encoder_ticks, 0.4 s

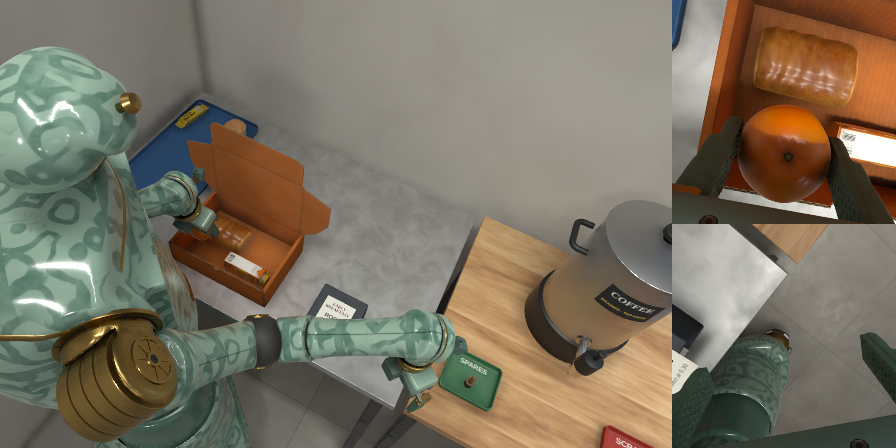R joints 37 -16 29 97 73 164 72, 457 -303 223, 0 0 -100, 0 -100 0, 110. L joints -30 -1 -11 138 19 -115 81, 224 231 129, 23 18 -96, 62 -79 0, 60. Torso joints 454. Base. Camera 132 -477 1144, 32 48 -81, 90 -42 11
2467,1861,2376,3150,2880,3914,2865,110,1710,2037,1921,3619,2263,740,2970,60,454,0,0,2048

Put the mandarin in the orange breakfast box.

2466,1862,2375,3150,2881,3914,2865,110,1700,2039,1901,3616,2239,754,2976,58,454,0,0,2048
